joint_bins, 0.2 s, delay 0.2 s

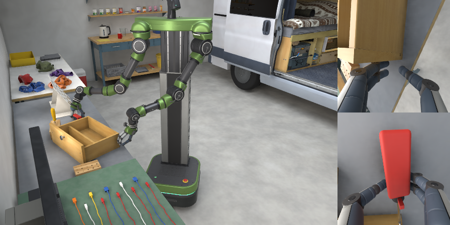R joints 86 22 65 37 -67 119, 186 -769 33, 5 4 -100, -85 53 -2, 34, tips 0 -20 140, 12 31 148, -12 31 148. L joints -48 30 53 12 -84 4, 483 -277 38, 35 -53 -78, -68 43 -59, 20, tips 0 19 146, 12 -18 147, -12 -18 147. Torso joints 660. Base. Camera 2001 369 1045, -88 -18 -43, -20 98 -1

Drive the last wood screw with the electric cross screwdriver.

127 126 131 127 128 130 39 128 128 128 128 128 128 128 128 128 127 128 127 128 129 129 41 128 128 128 128 128 128 128 128 128 128 128 128 128
